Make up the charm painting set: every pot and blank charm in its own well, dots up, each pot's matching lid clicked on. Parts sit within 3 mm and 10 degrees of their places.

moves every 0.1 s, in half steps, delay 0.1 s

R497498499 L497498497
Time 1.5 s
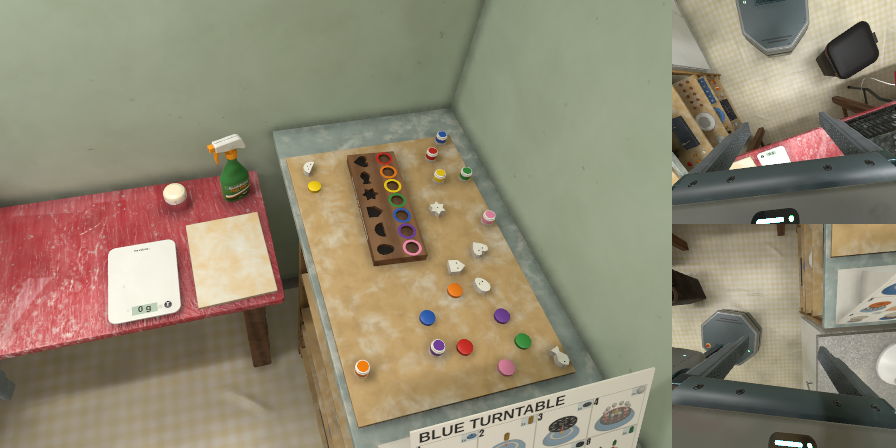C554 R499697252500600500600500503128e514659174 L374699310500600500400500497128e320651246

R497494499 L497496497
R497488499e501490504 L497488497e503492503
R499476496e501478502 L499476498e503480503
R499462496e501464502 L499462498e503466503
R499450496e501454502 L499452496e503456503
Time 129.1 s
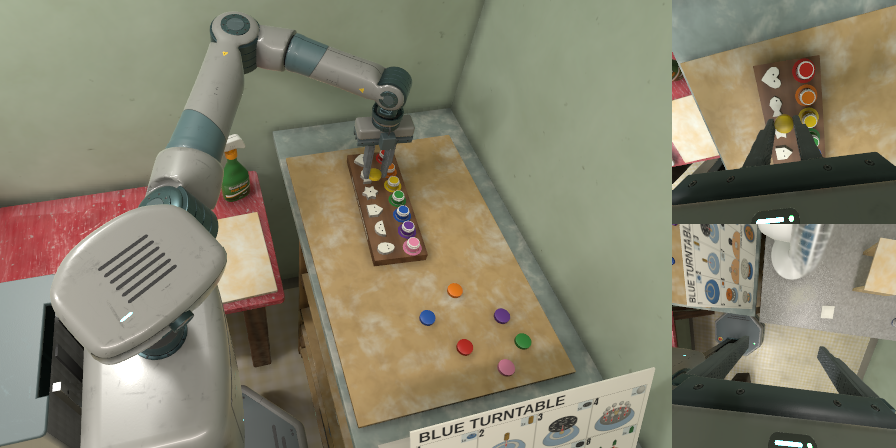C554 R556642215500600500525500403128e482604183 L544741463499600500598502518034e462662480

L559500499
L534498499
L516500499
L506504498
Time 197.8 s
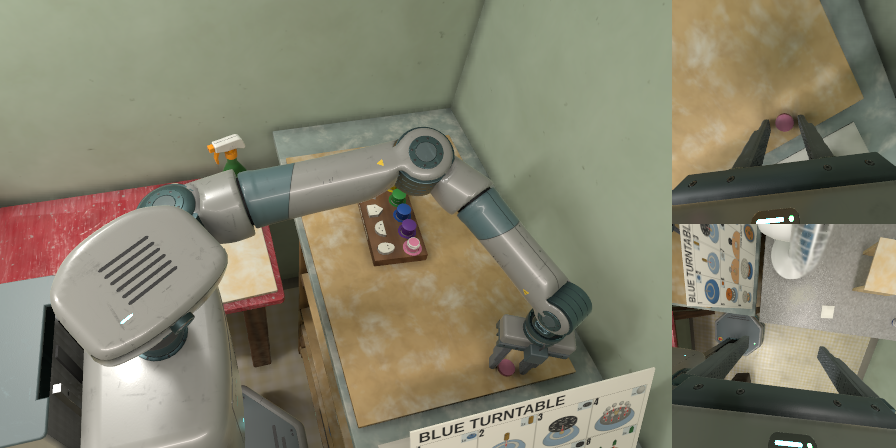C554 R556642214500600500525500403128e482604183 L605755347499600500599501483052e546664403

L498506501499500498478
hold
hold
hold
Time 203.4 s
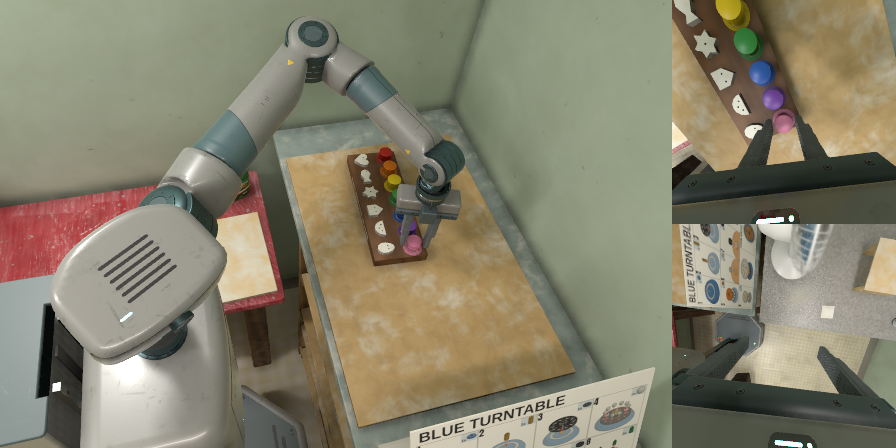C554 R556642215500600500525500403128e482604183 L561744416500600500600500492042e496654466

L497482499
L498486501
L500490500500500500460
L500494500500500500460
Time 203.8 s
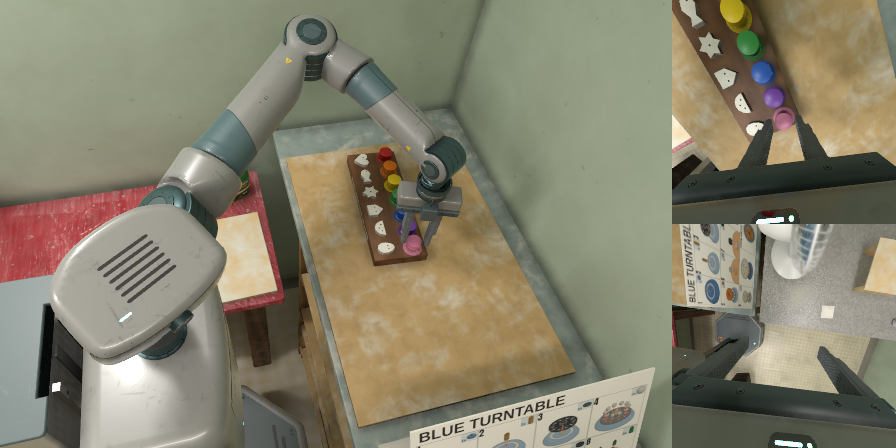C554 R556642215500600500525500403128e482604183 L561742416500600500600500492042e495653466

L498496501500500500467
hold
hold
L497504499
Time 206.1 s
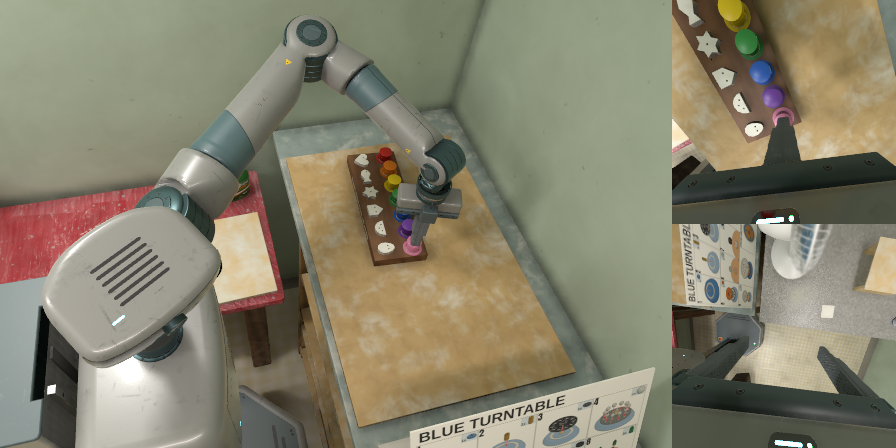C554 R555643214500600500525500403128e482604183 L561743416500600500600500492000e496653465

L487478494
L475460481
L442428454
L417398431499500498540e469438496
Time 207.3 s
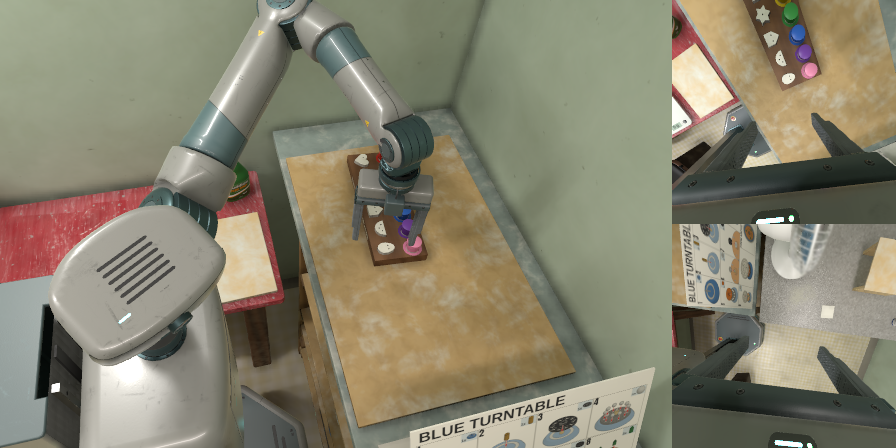C554 R556642214500600500525500403128e482604183 L537711395500600500600500492101e486633463

hold
hold
hold
hold
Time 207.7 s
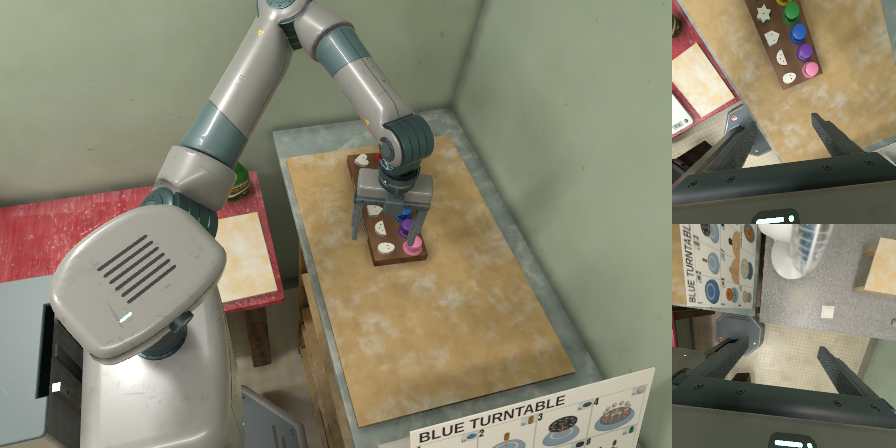C554 R556642215500600500525500403128e482604183 L536711395500600500600500492101e486633463

hold
hold
hold
hold
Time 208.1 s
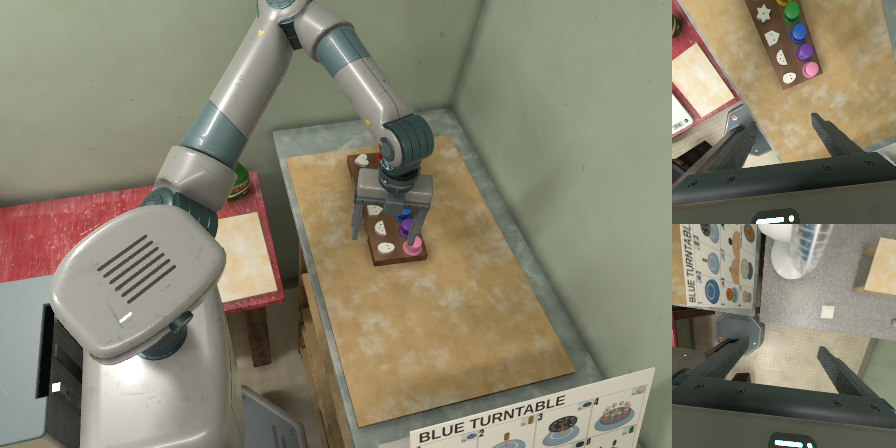C554 R556642215500600500525500403128e482604183 L536711395500600500600500492101e486633463

done
